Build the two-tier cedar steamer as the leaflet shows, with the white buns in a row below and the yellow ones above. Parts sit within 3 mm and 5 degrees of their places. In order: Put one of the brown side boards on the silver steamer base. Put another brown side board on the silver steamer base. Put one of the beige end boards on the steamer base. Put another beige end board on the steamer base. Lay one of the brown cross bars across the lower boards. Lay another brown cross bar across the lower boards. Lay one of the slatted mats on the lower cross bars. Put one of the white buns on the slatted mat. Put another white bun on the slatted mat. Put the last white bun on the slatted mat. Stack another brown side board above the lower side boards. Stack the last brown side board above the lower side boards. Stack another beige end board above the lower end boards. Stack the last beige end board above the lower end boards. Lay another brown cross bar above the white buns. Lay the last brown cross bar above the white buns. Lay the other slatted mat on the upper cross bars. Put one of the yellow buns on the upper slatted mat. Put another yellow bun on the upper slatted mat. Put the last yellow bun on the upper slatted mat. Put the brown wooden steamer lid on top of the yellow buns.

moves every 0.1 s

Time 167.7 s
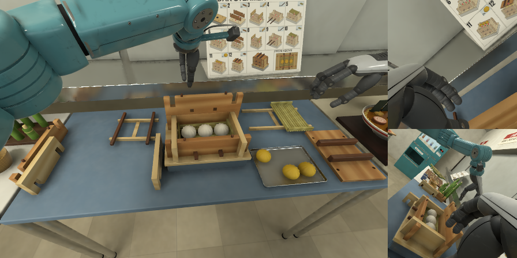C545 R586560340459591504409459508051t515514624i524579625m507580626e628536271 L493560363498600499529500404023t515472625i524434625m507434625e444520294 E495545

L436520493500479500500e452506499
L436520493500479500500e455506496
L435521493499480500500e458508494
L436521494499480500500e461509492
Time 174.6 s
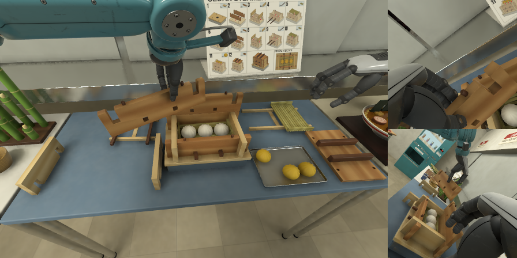C545 R586560340459591504409459508051t515514624i524579625m507580626e628536270 L487555337499600501544502410011t515465624i523439625m506439625e429508288 E495545

L564500493500519499500e540502505
L564503493501519500500e541508505
L557512494501517500500
L545526495500513499500
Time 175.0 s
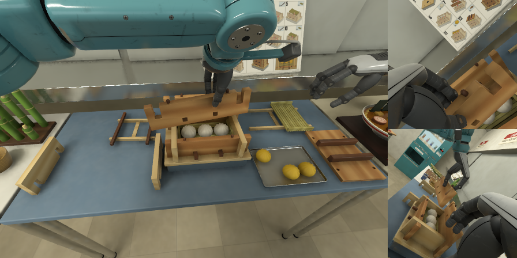C545 R586560340459591504409459508051t515514624i524579625m507580626e628536271 L516559335499600502516502401011t515466624i523439625m506439625e447510290 E495545

L529533497500509499500
L513530499e508523507
L503520500e502522507
L500509500e499513504
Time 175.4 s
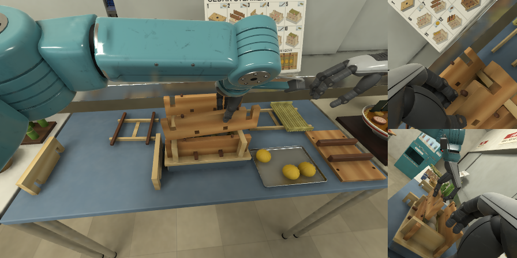C545 R586560340459591504409459508051t515514624i524579625m507580626e628536271 L521570334500600502511502401011t515466624i523439625m506439625e452520293 E495545

Le499503501
L500500500
hold
L500500499501501503500
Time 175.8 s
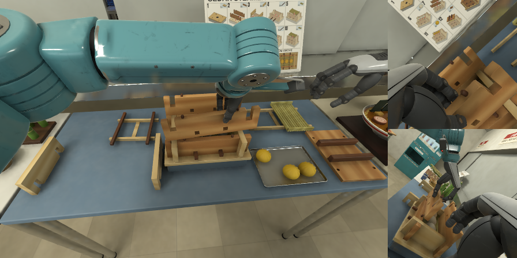C545 R586560340459591504409459508051t515514624i524579625m507580626e628536271 L521570334500600502511502401011t515466624i523439625m506439625e452520293 E495545

L502500499502501508500
L503500499502500509500
L502500499501500506500
hold
